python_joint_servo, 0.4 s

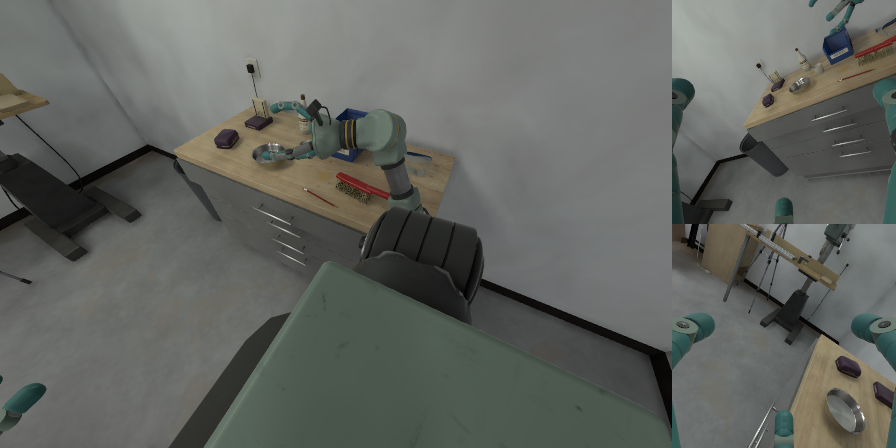R joints -5 40 56 131 -121 87 -125, 407 -444 464, 94 30 -18, 30 -95 -4, 116, tips 0 -67 147, 57 33 147, -57 33 147. L joints 23 28 2 136 -112 81 -133, 410 89 471, 33 -94 -7, -94 -33 -6, 142, tips 0 82 147, 71 -41 147, -71 -41 147. Torso joints 442. Camera 60 -69 746, 30 -57 -76, -88 -47 0
right.servo_j([-0.083, 0.695, 0.977, 2.286, -2.116, 1.511, -2.189])
right.gripper.move(0.116)
right.move_thumb(0.000, -0.067, 0.147)
right.move_index(0.057, 0.033, 0.147)
right.move_middle(-0.057, 0.033, 0.147)
left.servo_j([0.409, 0.492, 0.031, 2.367, -1.959, 1.414, -2.324])
left.gripper.move(0.142)
left.move_thumb(0.000, 0.082, 0.147)
left.move_index(0.071, -0.041, 0.147)
left.move_middle(-0.071, -0.041, 0.147)
torso.move(0.442)

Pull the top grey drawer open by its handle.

right.servo_j([-0.078, 0.701, 0.669, 2.217, -2.479, 1.459, -2.122])
right.gripper.move(0.087)
right.move_thumb(0.000, -0.056, 0.147)
right.move_index(0.041, 0.024, 0.147)
right.move_middle(-0.041, 0.024, 0.147)
left.servo_j([0.407, 0.492, 0.031, 2.367, -1.959, 1.413, -2.325])
